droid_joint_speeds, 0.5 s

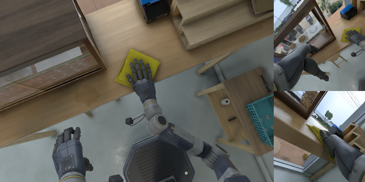R joints 13 20 -49 91 -33 -58 52, 585 -74 950, 47 -6 -88, 88 -10 47, 29, tips 53 104 75, 26 144 97, 4 153 102, -18 144 98, -40 125 83. L joints 45 100 -42 109 80 -115 57, 421 177 1288, 0 0 -100, -100 0 0, 96, tips 15 12 123, 21 -106 124, 4 -106 125, -13 -107 122, -28 -104 102. Torso joints 654. Camera 451 -3 1969, 10 -5 -99, -39 -92 0

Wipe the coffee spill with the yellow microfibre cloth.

[-0.64, 0.45, 0.14, -0.58, -0.22, -0.75, 0.76, 0.70, 0.004, 0.000, -0.004, 0.002, 0.000, 0.000, 0.000, 0.000, 0.000, 0.001, 0.004, -0.003, 0.000, 0.000, 0.000, 0.00, 0.00, 0.00, 0.00, 0.00, 0.00, 0.00, 0.00, 0.000, 0.000, 0.000, 0.000, 0.000, 0.000, 0.000, 0.000, 0.000, 0.000, 0.000, 0.000, 0.000, 0.000, 0.000, 0.000]
